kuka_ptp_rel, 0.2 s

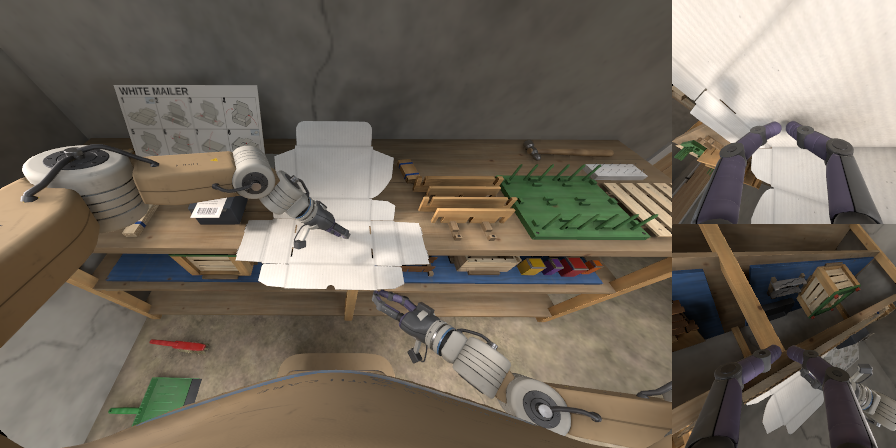R joints 9 48 -83 122 36 -25 -34, 302 -115 -22, 69 55 -47, -30 81 51, 6, tips 0 -11 146, 0 11 146. L joints 82 12 -100 79 -43 -2 32, 458 -14 22, 16 -52 -84, 55 75 -37, 4, tips 0 10 145, 0 -11 147. Torso joints 472. Base. Head 0 52. Camera 98 -1 534, 61 0 -79, 0 -100 0

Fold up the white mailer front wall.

R: PTP_REL {A1 0.85, A2 -8.82, A3 -0.45, A4 -2.04, A5 2.08, A6 -5.28, A7 -4.89}
R: GRIP(6.0)
L: PTP_REL {A1 -0.28, A2 -0.19, A3 -0.14, A4 -0.36, A5 0.24, A6 -0.05, A7 -0.22}
L: GRIP(5.6)
